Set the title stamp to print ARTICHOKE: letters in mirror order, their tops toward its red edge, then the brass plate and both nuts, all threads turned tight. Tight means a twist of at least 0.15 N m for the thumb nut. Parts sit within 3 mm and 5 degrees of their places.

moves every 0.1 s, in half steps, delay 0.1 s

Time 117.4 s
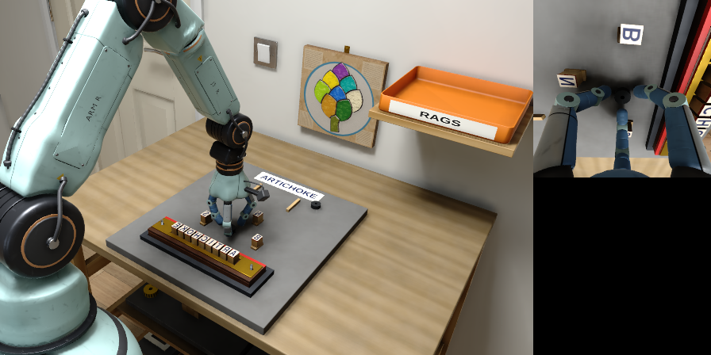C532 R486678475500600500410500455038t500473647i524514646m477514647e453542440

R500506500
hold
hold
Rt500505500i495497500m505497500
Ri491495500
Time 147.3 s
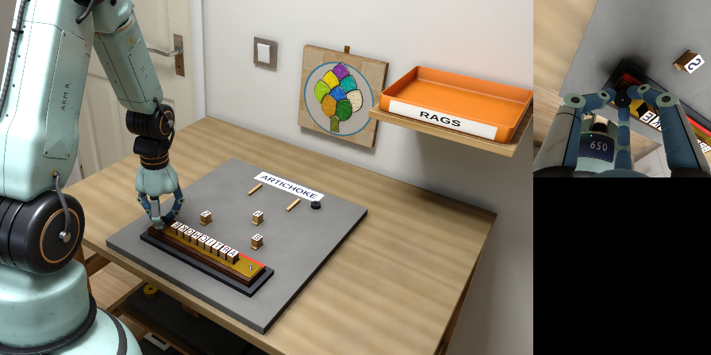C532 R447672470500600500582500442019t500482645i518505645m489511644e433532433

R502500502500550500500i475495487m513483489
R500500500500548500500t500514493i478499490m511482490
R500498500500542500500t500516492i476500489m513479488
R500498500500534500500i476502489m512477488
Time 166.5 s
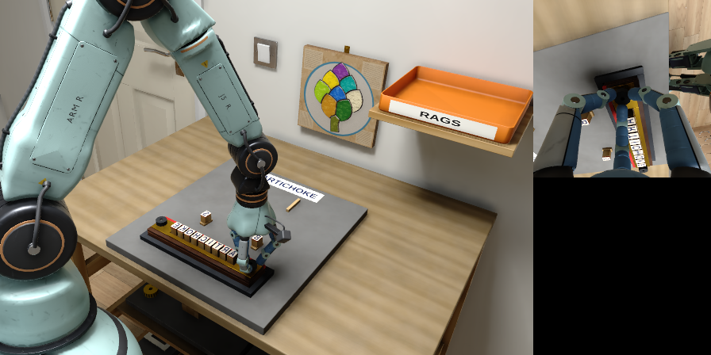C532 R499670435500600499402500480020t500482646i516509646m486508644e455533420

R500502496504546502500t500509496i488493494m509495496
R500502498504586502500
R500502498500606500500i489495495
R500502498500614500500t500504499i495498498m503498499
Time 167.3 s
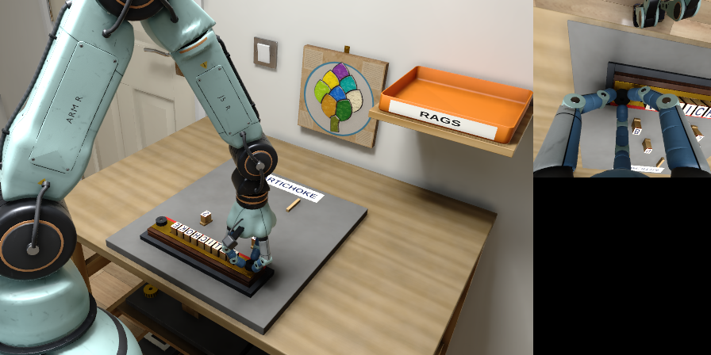C532 R499670435501600500471500596020t500482645i516509645m485509645e455533420

R500502500500612500500
R500502500502612500500
R500502500502614500500
R500502500500614502500
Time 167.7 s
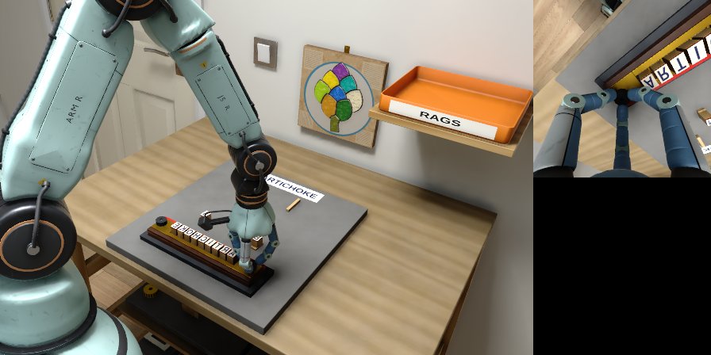C532 R499670435501600500542499591020t500482645i516509645m485509645e455533420

R500502500500612502500
R500502500500612500500
R500502500500612500500
R500502500500612500500
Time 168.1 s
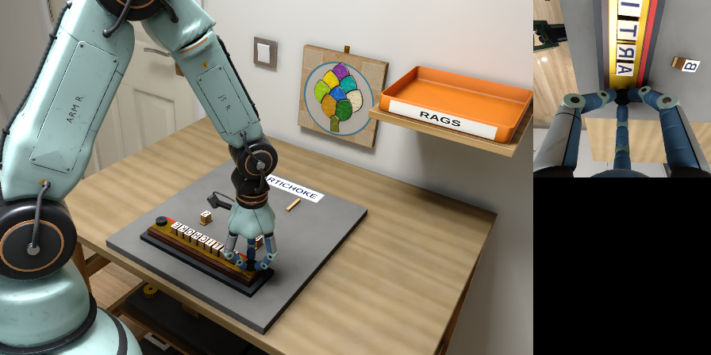C532 R499670435500600499598500519020t500482645i516509645m485509645e456533420

R500502500502614500500i495499499m503496498
R500502500502614500500
R500502500500612500500
R500502500500612500500
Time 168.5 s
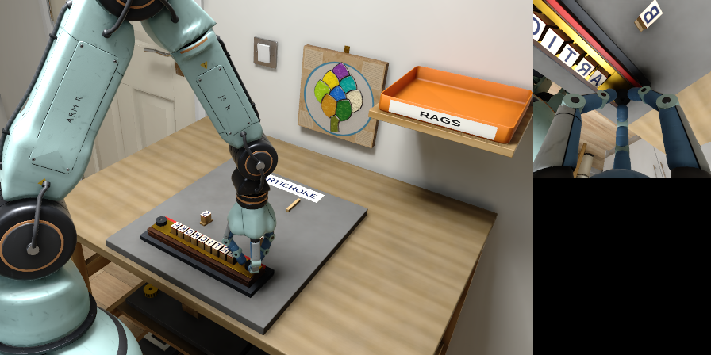C532 R499670435500600500586500449020t500482645i516509646m485509645e456533420

R500502500500614500500
R500504500500614500500
R500504500500612500500
R500502500500612500500
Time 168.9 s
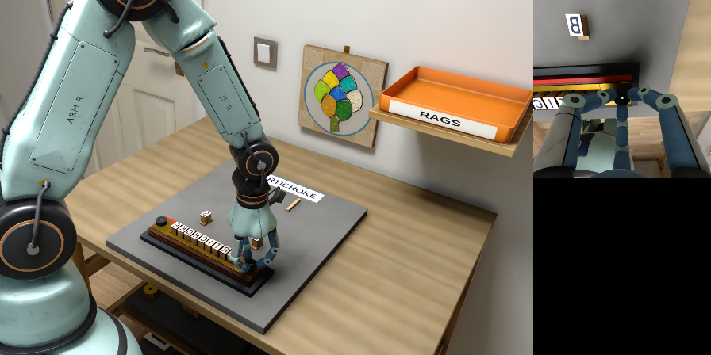C532 R499670435500600500508500400020t500482645i516509646m485508645e456533420

R500502500502612500500i495500498m503496498
R500502500502612500500
R500502500500612500500
R500502500500604500500
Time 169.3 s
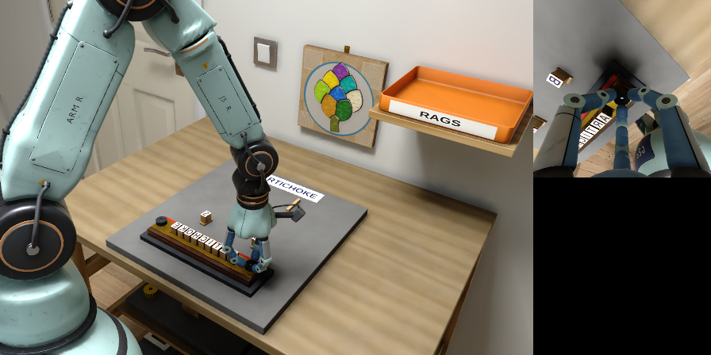C532 R499670435500600500432500427020t500482645i515509646m485508645e456533420

R500502500500566500500
R500502500500524500500
hold
hold
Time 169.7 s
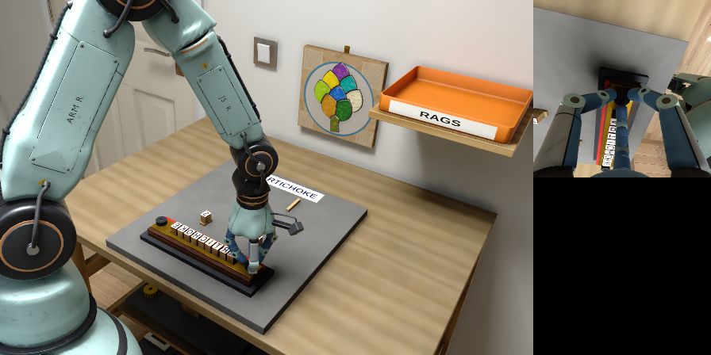C532 R499670435500600500419500441020t500482645i515509646m485508645e456533420

Rt500501500i498500499m502498499
R500500500500494500500t500501500i499500500m501500500
R502500500500454500500t500498500i502501500m498501500
R502500500498412500500t500497500i503502500m497502500
R500500498498392500500
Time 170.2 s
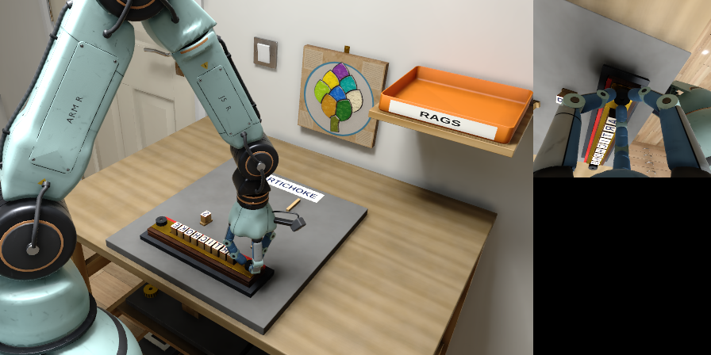C532 R500670435500600500443500418023t500480645i517510646m482508645e456533420

R500500498500388500500i502501500
R500500500500388500500i502501500
R500500500500388500500t500498501i502501501m499501501
R500500500500388500500i502501501m498502501
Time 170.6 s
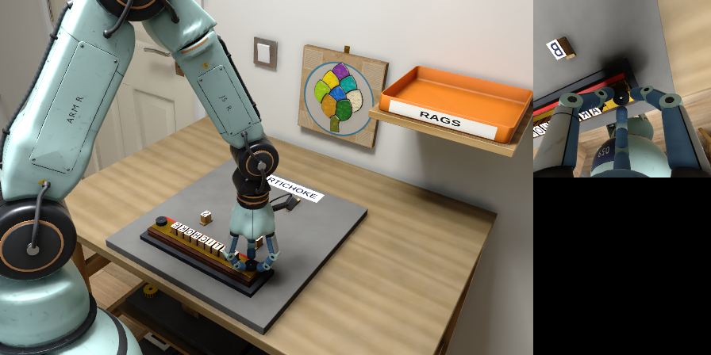C532 R500670435500600500523500403028t500478646i519511646m481510645e456533420

R500500500500388500500t500498501i502501501
R500500500500388500500t500498500
R500500500500390500500m499501501
R500500500500388500500t500499500
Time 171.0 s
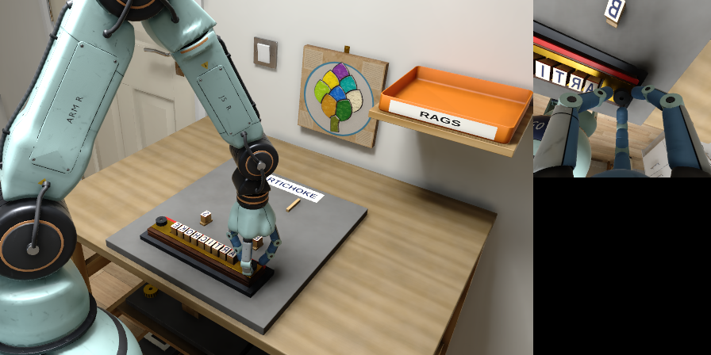C532 R499670435500600500588500452032t500476646i521512647m480512646e456533420

R500500500500388500500
R500500500498388500500
R500500500498388500500
R500500500500390500500
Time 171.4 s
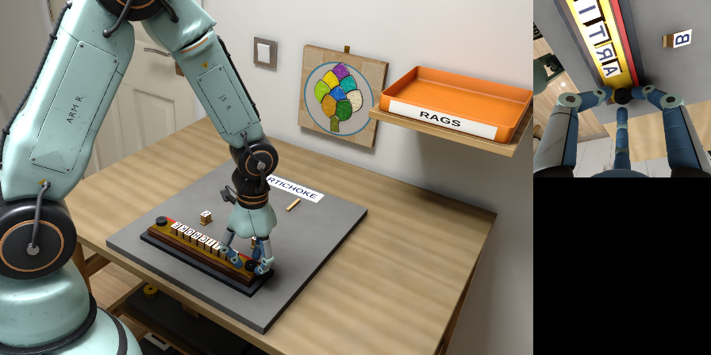C532 R499670435500600500590500543033t500475646i521512647m479512647e456533420

R500500500500388500500
R500500500500388500500
R500500500500388500500
R500500500500388500500
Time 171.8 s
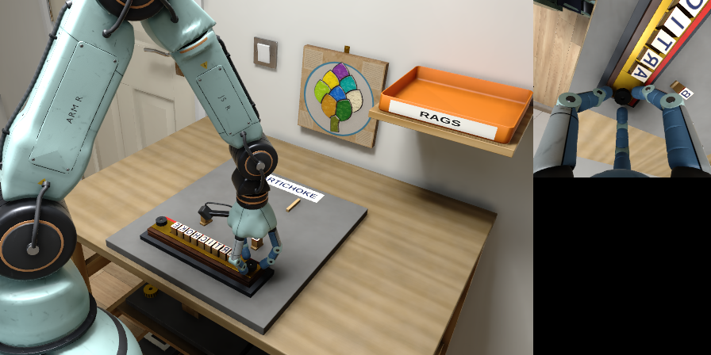C532 R499670435500600500529500596033t500475646i521512647m479512647e456533419

R500500500500388500500
R500500500500388500500
R500502500500388498500
R500502500498390498500
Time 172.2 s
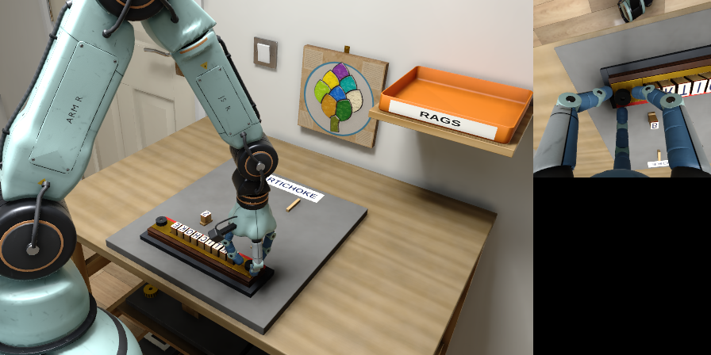C532 R499670435500600501457499590033t500475646i521512647m479512647e456533419

R500500500498388500500
R500498500500390500500
R500500500500388500500
R500502500500388500500
